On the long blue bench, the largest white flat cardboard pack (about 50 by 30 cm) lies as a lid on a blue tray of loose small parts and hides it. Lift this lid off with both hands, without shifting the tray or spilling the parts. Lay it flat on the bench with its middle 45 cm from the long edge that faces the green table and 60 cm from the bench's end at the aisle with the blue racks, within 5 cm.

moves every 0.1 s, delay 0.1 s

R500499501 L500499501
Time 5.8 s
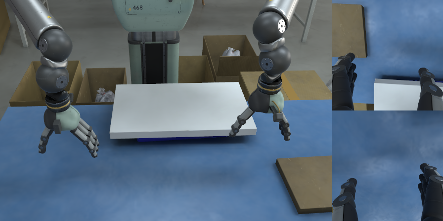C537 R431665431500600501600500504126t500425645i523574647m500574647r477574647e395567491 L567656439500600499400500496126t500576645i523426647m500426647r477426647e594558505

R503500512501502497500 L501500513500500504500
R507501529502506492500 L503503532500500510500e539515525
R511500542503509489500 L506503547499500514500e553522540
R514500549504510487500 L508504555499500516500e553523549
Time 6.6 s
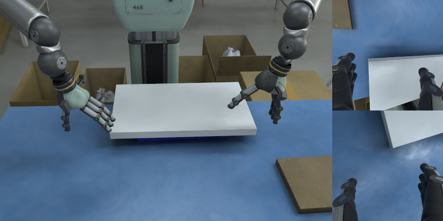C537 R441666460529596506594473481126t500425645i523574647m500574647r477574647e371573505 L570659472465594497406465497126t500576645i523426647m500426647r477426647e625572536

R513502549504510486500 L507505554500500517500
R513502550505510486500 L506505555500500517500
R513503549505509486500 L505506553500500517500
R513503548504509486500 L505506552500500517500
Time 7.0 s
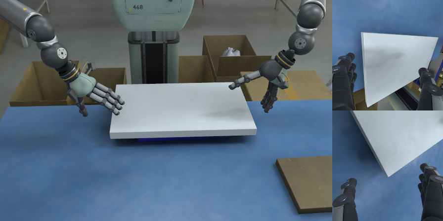C537 R447667482549587505583456465126t500425645i523574647m500574647r477574647e357582521 L573662495442582497418442497126t500576645i523426647m500426647r477426647e634587565

R511503543504509487500 L505505546500500515500
R509501534503507489500 L504503537500500512500
R506501521502504493500 L502502523501501508500
R502501508 L501501508
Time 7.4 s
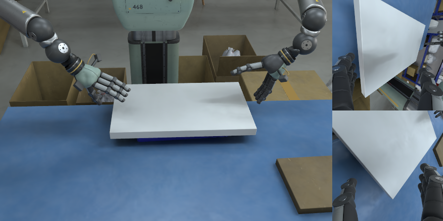C537 R452667499564577502569445454126t500425645i523574647m500574647r477574647e348589537 L574664514427568496432427497126t500576645i523426647m500426647r477426647e633596588

hold
hold
hold
hold
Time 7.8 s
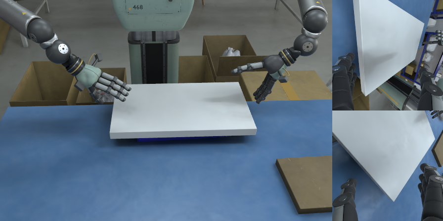C537 R453668499564576503568444453126t500425645i523574647m500574647r477574647e348589539 L575664514426567497433426497126t500576645i523426647m500426647r477426647e632597589

R499499502 L499499502
R499499502 L499498502
R499499502
hold
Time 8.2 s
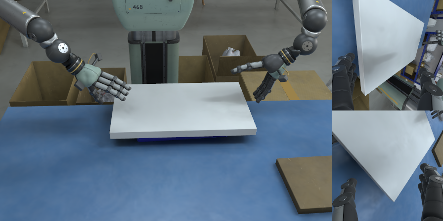C537 R453668500564577503568444453126t500425645i523574647m500574647r477574647e347589539 L575664514426567497433426497126t500576645i523426647m500426647r477426647e632597590

hold
R500501501 L500501501
R503508501 L501508501
R507516502 L501516501
R510519501500501500500 L499519500
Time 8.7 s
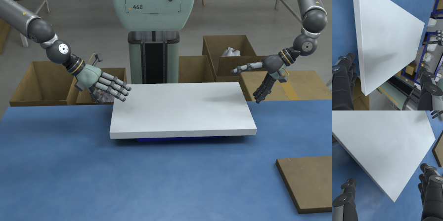C537 R453669500564577503568444453126t500425645i523574647m500574647r477574647e348590538 L575665514426567497433426497126t500576645i523426647m500426647r477426647e632596589

R511517501 L495517500
R513512502 L490512501
R515508502 L486508502
R515504502 L486503501
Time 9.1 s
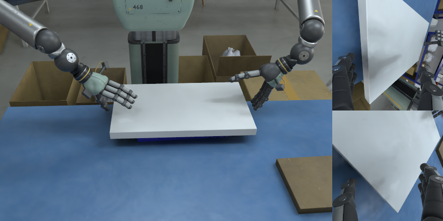C537 R458676500564577502568444452126t500425645i523574647m500574647r477574647e350593532 L573673514426567498433426497126t500576645i523426647m500426647r477426647e633595587

R514500501 L488500500
R511499501 L491499501
R507499501 L494498501
R504495502t500505503 L496494501
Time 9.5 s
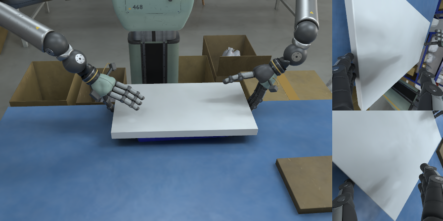C537 R464678500564577502569445453126t500420643i523574647m500574647r477574647e354594526 L568674514426568497433426497126t500576645i523424646m500424646r477424646e633595586

R503489502t500507504 L497489501i500503501m500503501r500503501
R503480502t500509504 L496481501i500505502m500505502r500505502
R503474502t500511505 L496475501
R503474502t500513505 L495474501i500507503m500507503r500507503
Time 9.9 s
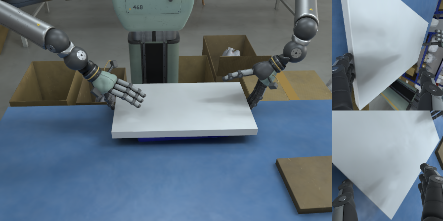C537 R465674500563577502569445453126t500417642i523574647m500574647r477574647e353593526 L568670514427568497432426497126t500576645i523422645m500422645r477422645e633595587

R503476501t500514506 L495477501i500508503m500508503r500508503
R503485501t500516506 L496485501m500509504r500509504
R503493501t500517506 Li500510504m500510504r500510504
Rt500517506 Li500510504m500510504r500510504
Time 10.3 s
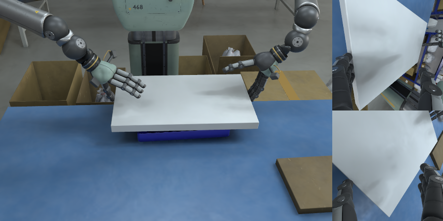C537 R465665501563578502569445453126t500418642i523574647m500574647r477574647e353590527 L567662514427568497432427497126t500576645i523422645m500422645r477422645e633596589

Rt500518506 Li500511504m500511504r500511504
Rt500518507 Lm500512504r500512504
R502497499t500518507 L494497499i500512504
R501497489t500519507 L491498489i500512504m500512504r500512504
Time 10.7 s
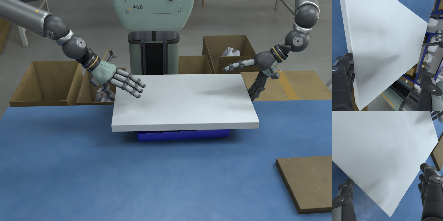C537 R465665501563578503570445453126t500421643i523574647m500574647r477574647e353589527 L567661514427568497432427497126t500576645i523423645m500423645r477423645e633596589

R498497477t500520507 L489498477i500511504m500512504r500512504
R496498463t500521507 L486498464i500511505r500512505
R494498455 L483498456i500512505m500512505r500512505
R493497451t500522508e510495484 L482498452r500513505
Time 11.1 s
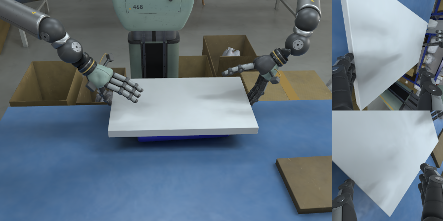C537 R462665491563578503570446453126t500421643i523574647m500574647r477574647e354589525 L565661504427569497431427497126t500576645i523424646m500425646r477424646e634592578

R493496450t500522508 L481498451m500513505
R493496450t500523508 L481498451i500513504
R493496451t500524508 L481497450
R493496451 L481497450i500513504m500514504r500514504e485489448
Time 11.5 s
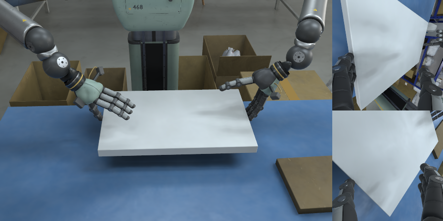C537 R457665469562578503570446453126t500421644i523574647m500574647r477574647e359587517 L560662482428569498431428496126t500576645i523425646m500424646r477425646e633586555

R493496450t500524508e519496477 L481497450i500513504
R493496449 L480496449i500513504
R493495450t500524507 L480497450m500513504r500513504
R494496451t500524507 L480497450
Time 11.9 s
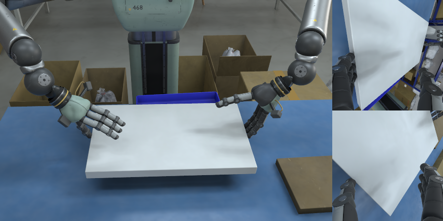C537 R451665446562578503570446453126t500423645i523574647m500574647r477574647e367585507 L554662460428569498431428496126t500576645i523426647m500426647r477426647e625582534

R495498451t500524507 L480498451
R496506455 L481506454r500512504
R497515460 L482516460m500512504
R500524472t500523506 L484524472
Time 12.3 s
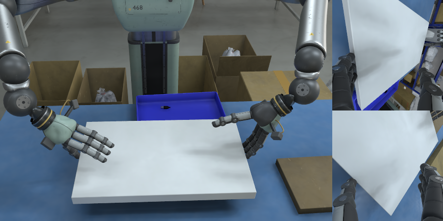C537 R446667425562578503570446453126t500424645i523574647m500574647r477574647e381585495 L549664438428569498431428496126t500576645i523426647m500426647r477427647e613583515

R503528485 L487527484
R506525494 L489525494i500511504
R507519500 L490519499
R508514502 L491513501
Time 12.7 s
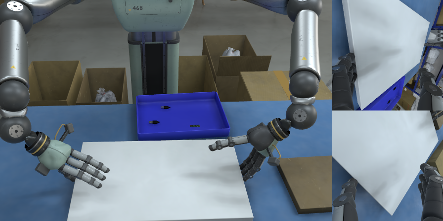C537 R443680416562578503570446453126t500426646i523574647m500574647r477574647e393592489 L547676429428569498431428496126t500576645i523426647m500426647r477426647e604590506

R508509502t500520506 L491508501499501503500m500512504r500512504
Rt500519505
Li500510503
Rt500519505 L491500502m500510503r500510503
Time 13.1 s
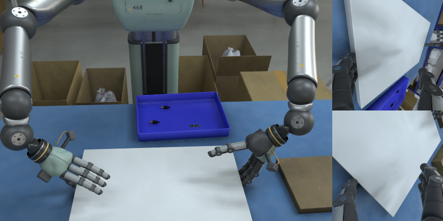C537 R443685416562578503570446453126t500426646i523574647m500574647r477574647e394596489 L547681429428570497431428497126t500576645i523428647m500428647r477428647e602593505

R509497501t500519505 Li500509503r500509503
R506497501t500519506 L493500502i500508502m500509503
R496497501t500519506 L500499502i500507502m500508503r500508503
R486496501t500518506 L508498503i500506502m500507503r500507503
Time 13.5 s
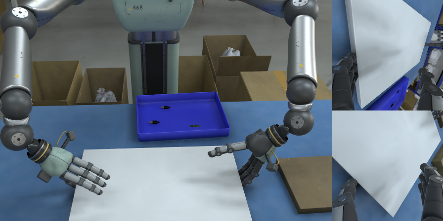C537 R443685416562578503570446453126t500426645i523574647m500574647r477574647e395596488 L547681429428570497430428497126t500576645i523429648m500429648r477429648e602593505

R482494501 L514496502i500504502m500505502r500505502
R482489501t500507502 L516491503i500499500m500501500r500501500
R485480504t500492498e491487503 L514480505i500494498m500494498r500493498
R490470509t500485495 L509469509i500493498m500492497r500492497
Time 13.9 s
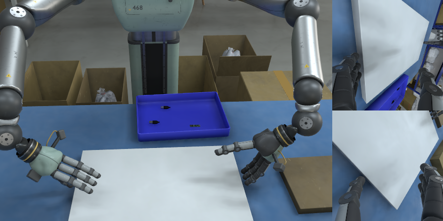C537 R436683416564577502568444453115t500441651i523574647m500574647r477574647e392595489 L552679430426567498433426498123t500576645i523433649m500435650r477435650e604592506

R493460517t500485495 L504460516i500494498m500493497r500493497
R495455523t500490496 L502455522
R497460525 L500459524i500499499
R499470522 L499469522
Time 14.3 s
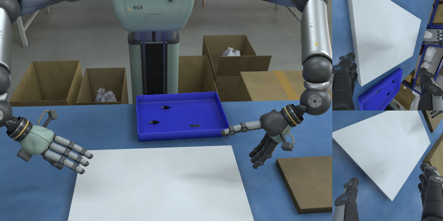C537 R433667422564577502568444452126t500427646i523574647m500574647r477574647e380584496 L555663436426567497433426498126t500575645i523426647m500427647r477427647e612583514

R500484512 L499484513
R500495504
hold
R500500500
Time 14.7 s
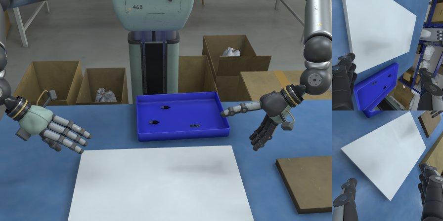C537 R433659428564577502568444452126t500425645i523574647m500574647r477574647e374580501 L555655442426567497433426498126t500576645i523426647m500426646r477426646e616579520

hold
hold
R500498502 L500498502
hold
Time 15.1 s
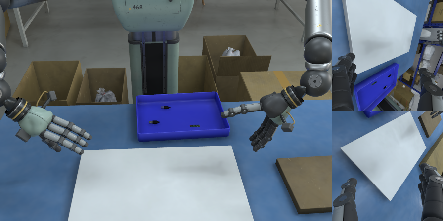C537 R433659427564577502568444452126t500425645i523574647m500574647r477574647e374580501 L555655441426567498433426498126t500576645i523426647m500426646r477426646e616579520

hold
hold
hold
R500499502
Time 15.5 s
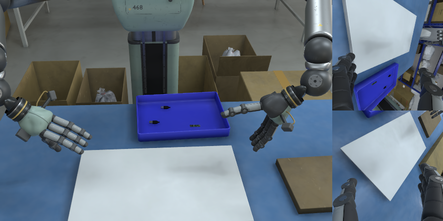C537 R433659427564577502568444452126t500425645i523574647m500574647r477574647e374580501 L555655441426567498433426498126t500576645i523426647m500426646r477426646e616578520

hold
hold
hold
hold
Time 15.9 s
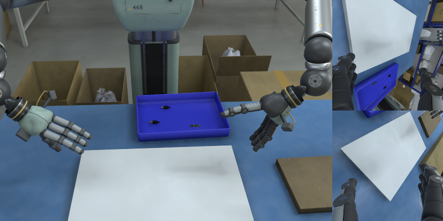C537 R433659427564577502568444452126t500425645i523574647m500574647r477574647e374580501 L555655441426567498433426498126t500576645i523426647m500426646r477426646e616578520

hold
hold
hold
hold
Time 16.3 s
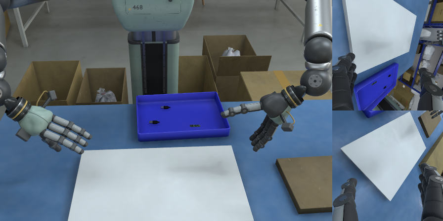C537 R433659427564577502568444452126t500425645i523574647m500574647r477574647e374580501 L555655441426567498433426498126t500576645i523426647m500426646r477426646e616578520

done
